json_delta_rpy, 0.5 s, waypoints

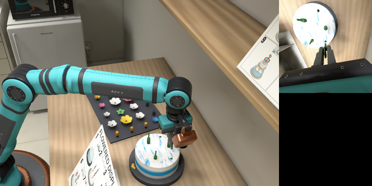R 861 -215 187, 0 1 -100, 97 23 1, 11. Camera 670 -948 982, 7 79 -61, 100 -8 1

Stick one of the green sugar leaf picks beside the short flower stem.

{"arm": {"position": {"x": 1.0, "y": -8.1, "z": -35.9}, "rotation": {"roll": -0.1, "pitch": 0.0, "yaw": 0.9}, "grip": 0.08}}
